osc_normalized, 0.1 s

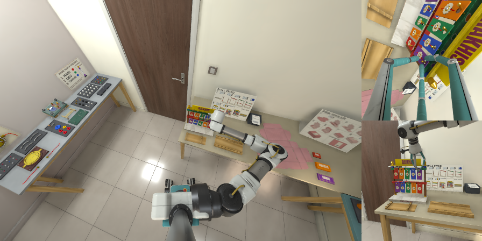R 631 -320 267, 48 -15 -86, 82 -26 51, 18, tips 0 -16 200, 14 8 200, -13 8 199. Base. Camera 47 -12 1196, 53 -1 -85, -3 -100 -1

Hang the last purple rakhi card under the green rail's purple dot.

[0.000, 0.000, 0.000, 0.000, 0.000, 0.000, 0.79, 0.000, 0.000, 0.000, 0.000, 0.000, 0.000, 0.000, 0.000, 0.000, 0.000, 0.000, 0.000]
